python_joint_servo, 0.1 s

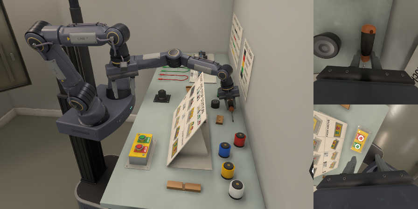R joints -1 -3 4 92 -20 93 -126, 353 -300 331, -1 -1 -100, -77 -64 1, 56. L joints 11 79 50 31 -76 72 -65, 744 215 22, 25 4 -97, 95 15 26, 28. Torso joints 520. Base. Camera 757 -1015 769, -31 80 -52, 94 33 -4
right.servo_j([-0.014, -0.059, 0.062, 1.599, -0.351, 1.630, -2.199])
right.gripper.move(0.056)
left.servo_j([0.195, 1.372, 0.873, 0.543, -1.318, 1.260, -1.131])
left.gripper.move(0.028)
torso.move(0.520)
base.move(0.000, 0.000, 0.000)

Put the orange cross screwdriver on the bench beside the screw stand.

left.servo_j([0.195, 1.373, 0.873, 0.542, -1.318, 1.261, -1.131])
left.gripper.move(0.043)
